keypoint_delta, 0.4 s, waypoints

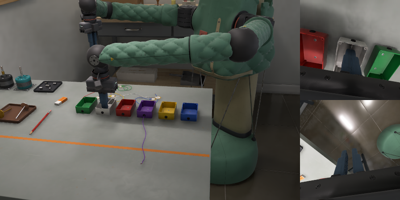R -313 424 1476, 0 100 -1, 66 0 75, 12. L -202 546 1018, 0 100 0, -98 0 20, 0. Camera 569, -2 46 89, 100 4 0

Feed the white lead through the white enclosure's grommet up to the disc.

R500500500500500500500500500 L499499496499500497499500497
